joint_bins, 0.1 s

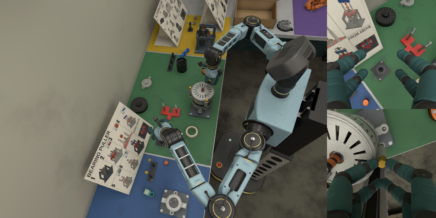R joints 86 44 -81 121 -84 98 -6, 367 -117 175, -9 0 -100, -11 -99 1, 8, tips 19 -11 130, 19 13 130, -19 5 130, -19 -5 130. L joints 81 91 -75 126 -95 53 -78, 494 299 235, 61 -28 -74, -42 -91 0, 47, tips 19 32 131, 19 -32 131, -19 -32 131, -19 32 131. Torso joints 705. Base. Camera 168 585 1198, 32 -36 -88, -87 -48 -12

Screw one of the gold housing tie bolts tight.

131 128 126 128 128 124 168 0 128 128 128 128 128 128 128 128 128 128 128 128 128 128 128 128 128 128 128 108 128 128 128 128 128 128 128 128 128 128 128 128 127 128 128 128
